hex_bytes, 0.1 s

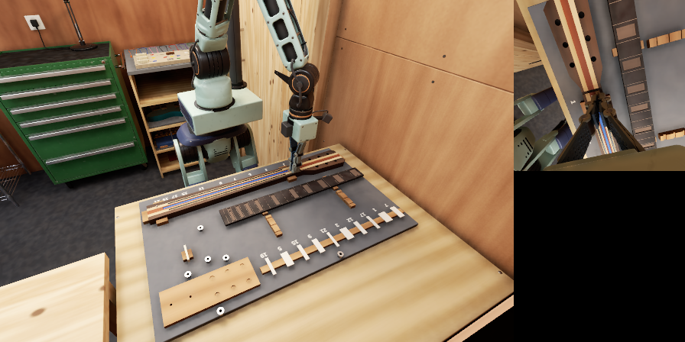R 119 508 636, 0 100 -1, 41 -1 -91, 2. Base. Camera 561, 0 64 77, 100 1 0

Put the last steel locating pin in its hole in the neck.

8007FB80D800800800FFF800800800
